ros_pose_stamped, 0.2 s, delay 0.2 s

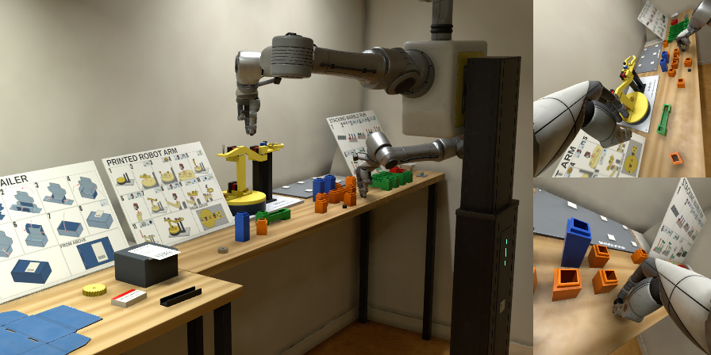R 457 -297 17, 0 -1 -100, 73 -68 0, 4, tips 16 36 135, 17 65 136, 7 47 80, -11 44 71. L 532 315 322, 0 0 -100, -67 74 0, 20, tips 16 -32 134, 25 -68 135, 7 -69 135, -11 -44 71. Base. Camera -759 2057 604, 57 -80 -20, -82 -58 0
right_pose: {position: {x: 0.4567, y: -0.2969, z: 0.0169}, orientation: {x: 0.917, y: 0.399, z: -0.002, w: 0.003}}
right_gripper: {position: 0.0038}
right_thumb: {thumb_x: 0.0161, thumb_y: 0.0358, thumb_z: 0.1348}
right_index: {index_x: 0.0167, index_y: 0.0647, index_z: 0.1363}
right_middle: {middle_x: 0.0070, middle_y: 0.0468, middle_z: 0.0797}
right_ring: {ring_x: -0.0107, ring_y: 0.0436, ring_z: 0.0710}
left_pose: {position: {x: 0.5322, y: 0.3149, z: 0.3217}, orientation: {x: 0.357, y: -0.934, z: -0.001, w: 0.002}}
left_gripper: {position: 0.0199}
left_thumb: {thumb_x: 0.0156, thumb_y: -0.0323, thumb_z: 0.1341}
left_index: {index_x: 0.0254, index_y: -0.0682, index_z: 0.1352}
left_middle: {middle_x: 0.0068, middle_y: -0.0687, middle_z: 0.1354}
left_ring: {ring_x: -0.0112, ring_y: -0.0436, ring_z: 0.0711}
base: {forward: 0.0000, left: 0.0000, turn_left: 0.000}

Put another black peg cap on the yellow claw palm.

right_pose: {position: {x: 0.4568, y: -0.2965, z: 0.0281}, orientation: {x: 0.917, y: 0.399, z: -0.004, w: 0.001}}
right_gripper: {position: 0.0000}
right_thumb: {thumb_x: 0.0182, thumb_y: 0.0548, thumb_z: 0.1280}
right_index: {index_x: 0.0203, index_y: 0.0456, index_z: 0.1290}
right_middle: {middle_x: 0.0070, middle_y: 0.0468, middle_z: 0.0757}
right_ring: {ring_x: -0.0106, ring_y: 0.0436, ring_z: 0.0669}
left_pose: {position: {x: 0.5323, y: 0.3148, z: 0.3218}, orientation: {x: 0.357, y: -0.934, z: -0.001, w: 0.001}}
left_gripper: {position: 0.0200}
left_thumb: {thumb_x: 0.0154, thumb_y: -0.0316, thumb_z: 0.1341}
left_ring: {ring_x: -0.0111, ring_y: -0.0435, ring_z: 0.0706}
